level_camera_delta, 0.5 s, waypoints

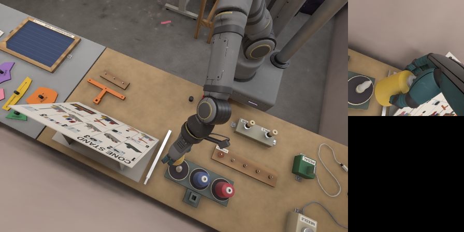R 38 563 82, 0 100 0, -78 0 -63, 43, tips 13 11 105, 18 66 105, 4 67 106. Base. Camera 761, 5 93 36, 100 -5 0

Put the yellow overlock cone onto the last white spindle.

R520524468499492500485t501518497i499489498m500493499 B500500500
